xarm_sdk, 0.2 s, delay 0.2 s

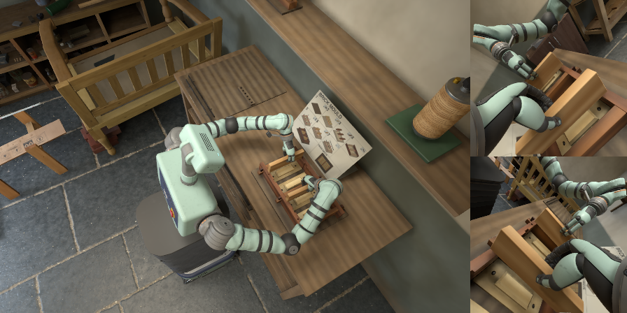R 556 -188 168, -1 1 -100, 1 100 1, 16, tips 12 24 104, 17 52 105, 3 52 106. L 558 -10 171, 0 -1 -100, 0 100 -1, 16, tips 13 -25 105, 18 -53 105, 4 -54 105. Base. Camera 21 -514 1388, 22 45 -87, 90 -44 0
right.set_servo_cartesian([556.4, -187.8, 168.1, 179.6, -0.3, 179.5])
right.set_gripper_position(166)
right.move_thumb(12.2, 23.8, 104.4)
right.move_index(17.1, 52.1, 105.1)
right.move_middle(3.3, 52.1, 105.5)
left.set_servo_cartesian([557.7, -10.3, 170.9, -179.7, 0.1, -180.0])
left.set_gripper_position(166)
left.move_thumb(13.0, -25.2, 105.0)
left.move_index(18.1, -53.4, 104.9)
left.move_middle(4.0, -53.6, 105.3)
base.move(0.0, 0.0, 0.0)

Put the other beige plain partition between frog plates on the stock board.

right.set_servo_cartesian([556.8, -186.6, 168.5, 179.7, -0.3, 179.5])
right.set_gripper_position(10)
right.move_thumb(12.0, 33.8, 101.6)
right.move_index(17.6, 47.0, 103.8)
right.move_middle(3.6, 48.4, 104.1)
left.set_servo_cartesian([558.1, -9.4, 171.0, -179.6, 0.1, -180.0])
left.set_gripper_position(9)
left.move_thumb(13.5, -35.4, 102.5)
left.move_index(17.7, -47.7, 103.2)
left.move_middle(4.1, -48.7, 103.4)
base.move(7.8, -62.9, 1.8)
